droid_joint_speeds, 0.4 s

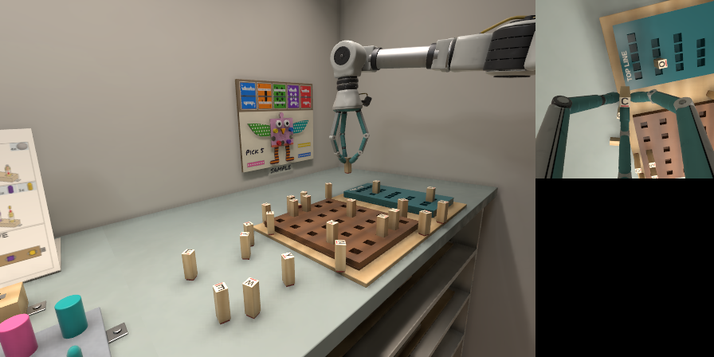R joints 105 41 -92 54 -88 98 50, 694 -324 126, 0 -1 -100, -80 60 -1, 13, tips 0 -14 199, 12 8 199, -8 5 198. Torso joints 285. Base. Camera 183 303 258, 81 -53 -23, -56 -83 -5

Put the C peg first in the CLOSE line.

[-0.01, 0.13, 0.04, 0.21, -0.03, -0.02, -1.42, 1.00, 0.000, 0.000, 0.000, 0.000, 0.000, 0.000, 0.000, 0.000, 0.000, 0.000, 0.000, 0.000, 0.000]
